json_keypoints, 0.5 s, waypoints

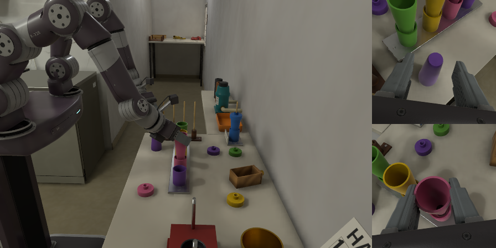R 560 -96 130, 58 51 -64, 66 -75 0, 43. L 443 80 117, 50 -56 -66, -74 -67 1, 55. Base. Camera 581 -889 519, -1 92 -39, 100 2 2
{"right": {"points": [490.7, -156.4, 207.5, 539.0, -72.1, 130.3, 580.6, -119.3, 130.4]}, "left": {"points": [382.8, 147.8, 196.5, 414.8, 55.4, 117.5, 470.4, 105.4, 116.9]}, "base": [0.0, 0.0, 0.000]}

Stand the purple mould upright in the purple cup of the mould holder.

{"right": {"points": [489.8, -156.4, 183.0, 539.5, -73.6, 105.9, 578.5, -118.0, 106.0]}, "left": {"points": [394.4, 132.5, 169.5, 428.1, 40.9, 91.0, 481.5, 88.9, 90.8]}}
